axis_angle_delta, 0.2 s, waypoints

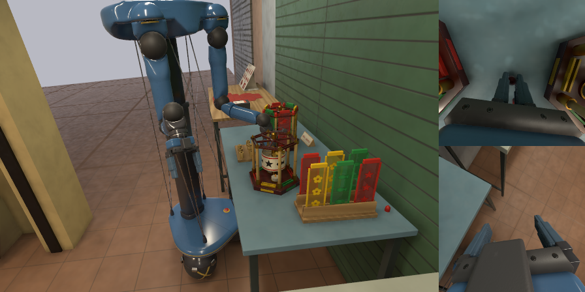R 424 -426 1007, 44 -27 -85, -18 -96 22, 94. L 446 198 787, 30 8 -95, 28 -96 0, 17. Base. Camera 1017 -905 1447, -60 68 -42, 77 63 -9

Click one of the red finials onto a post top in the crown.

right position: 0.0 0.0 0.0
left position: 0.3 -0.1 3.0; rotation: 0.93 -0.37 -0.07 0.8; gripper: 0.0
base: 0.1 0.0 0.0
